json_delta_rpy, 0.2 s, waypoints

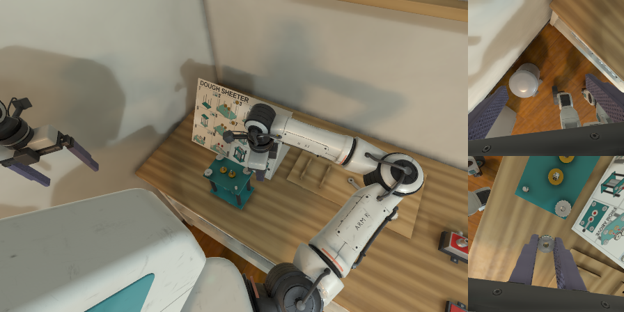R 389 -311 213, 0 -1 -100, 85 -52 1, 25. L 509 222 348, 0 0 -100, 0 -100 0, 128. Base. Camera 44 -180 890, 54 -8 -84, -30 -95 -10

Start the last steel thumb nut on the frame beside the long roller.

{"right": {"position": {"x": -1.8, "y": 45.9, "z": 3.0}, "rotation": {"roll": 0.5, "pitch": 0.2, "yaw": 8.0}, "grip": 0.00}, "left": {"position": {"x": 0.0, "y": 0.1, "z": 0.1}, "rotation": {"roll": -0.1, "pitch": 0.0, "yaw": 0.0}}, "base": {"forward": -0.1, "left": 0.0, "turn_left": 0.0}}
